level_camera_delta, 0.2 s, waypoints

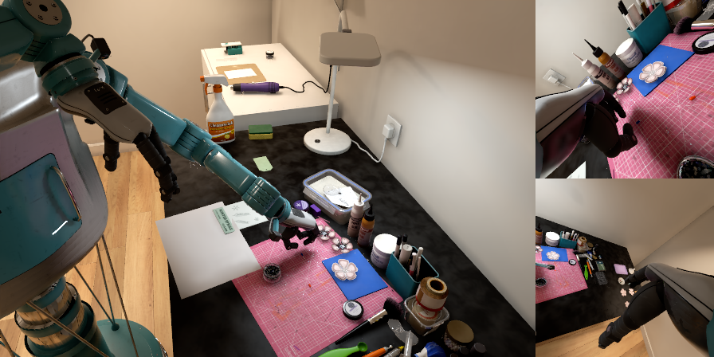R -182 311 419, 0 100 0, 87 0 -50, 96, tips 15 -12 123, 21 106 124, 4 106 125. L 88 730 672, 0 100 0, -92 0 -39, 6, tips 18 -32 107, 18 -62 107, 6 -44 74. Camera 754, 0 60 80, 100 0 0

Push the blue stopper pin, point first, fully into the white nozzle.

R500500500 L501501500500499500501t500501500i500500500m500500500
